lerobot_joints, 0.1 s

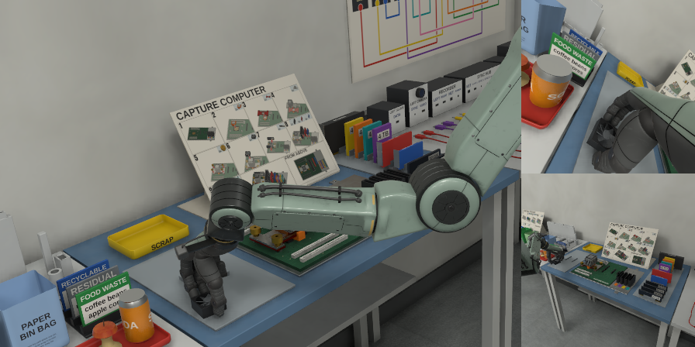R joints -49 29 71 -31 -80 58, 577 435 829, 0 0 -100, 99 -15 0, 62, tips 19 15 148, 31 96 150, 8 97 150, -13 48 80. Torso joints 658. Base. Camera -389 1007 1493, 74 -56 -36, -63 -76 -11
{"j1.pos": -49.5, "j2.pos": 28.9, "j3.pos": 71.1, "j4.pos": -31.5, "j5.pos": -80.1, "j6.pos": 58.2, "grip.pos": 54, "thumb_x.pos": 19.3, "thumb_y.pos": 15.4, "thumb_z.pos": 148.3, "index_x.pos": 30.5, "index_y.pos": 96.5, "index_z.pos": 149.8, "middle_x.pos": 7.8, "middle_y.pos": 96.6, "middle_z.pos": 149.6, "ring_x.pos": -13.4, "ring_y.pos": 48.1, "ring_z.pos": 79.5, "t1.pos": 658.1, "forward.pos": 0.0, "left.pos": 0.0, "turn_left.pos": 0.0}

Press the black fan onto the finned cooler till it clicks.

{"j1.pos": -49.5, "j2.pos": 28.9, "j3.pos": 71.1, "j4.pos": -31.5, "j5.pos": -80.1, "j6.pos": 58.2, "grip.pos": 46, "thumb_x.pos": 19.3, "thumb_y.pos": 21.4, "thumb_z.pos": 148.3, "index_x.pos": 30.5, "index_y.pos": 91.5, "index_z.pos": 149.8, "middle_x.pos": 7.8, "middle_y.pos": 91.6, "middle_z.pos": 149.6, "ring_x.pos": -13.5, "ring_y.pos": 48.6, "ring_z.pos": 79.1, "t1.pos": 658.1, "forward.pos": 0.0, "left.pos": 0.0, "turn_left.pos": 0.0}
